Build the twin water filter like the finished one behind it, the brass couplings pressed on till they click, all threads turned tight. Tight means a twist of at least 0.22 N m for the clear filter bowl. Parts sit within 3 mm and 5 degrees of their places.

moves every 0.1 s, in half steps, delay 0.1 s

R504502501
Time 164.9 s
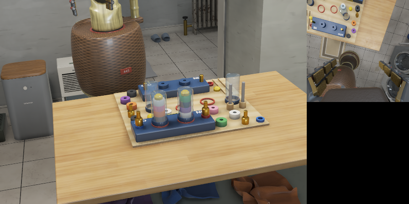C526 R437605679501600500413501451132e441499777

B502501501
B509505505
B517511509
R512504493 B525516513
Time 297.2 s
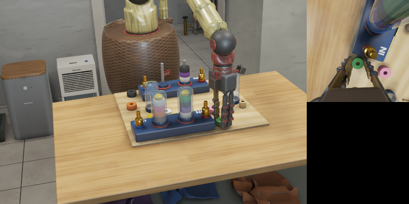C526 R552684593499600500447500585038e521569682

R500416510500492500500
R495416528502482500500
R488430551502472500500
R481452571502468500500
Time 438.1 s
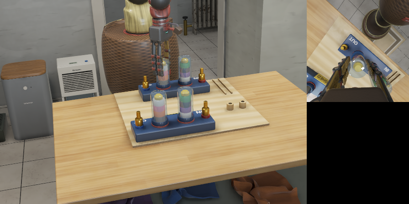C526 R503660661500600500556500583053e493514731

hold
hold
hold
hold
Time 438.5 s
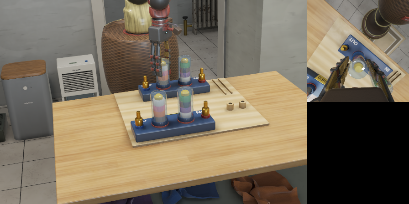C526 R502660661500600500558500581061e493514731

hold
R504476499502500500511
R504446499
R504418499
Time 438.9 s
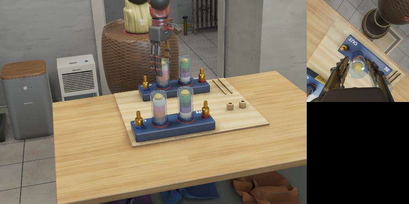C526 R502659661500600500558500581061e493513732

R503408505
R501406513500500502500
R500414525
R498432534
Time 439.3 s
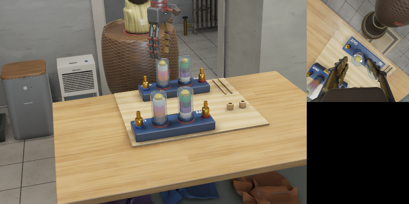C526 R502640662500600500558500581072e490506744

R497452538
R499468531
R501482521
R504494509
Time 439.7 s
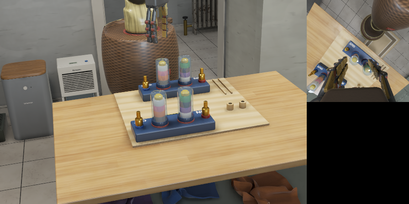C526 R500628669500600499558501581072e488502757

hold
hold
R504502499
hold
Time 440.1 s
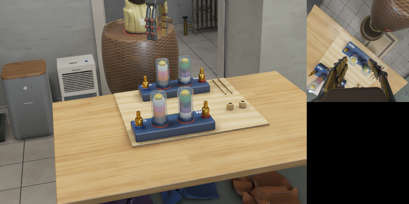C526 R500627670500600500558500581072e488501758

hold
hold
hold
hold
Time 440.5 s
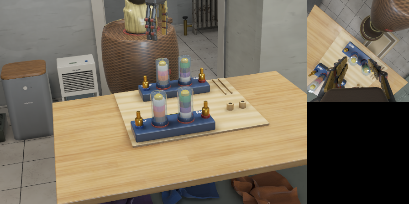C526 R500626671500600500558500581072e488501758

hold
hold
hold
hold
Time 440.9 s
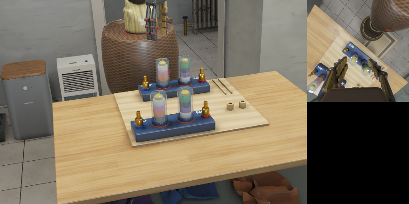C526 R500626671500600500558500581072e488501758

hold
hold
hold
hold
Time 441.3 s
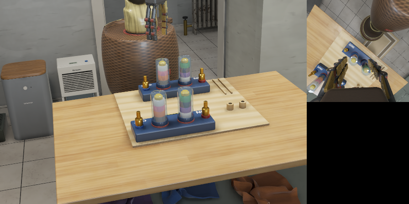C526 R500626671500600500558500581072e488501758

done
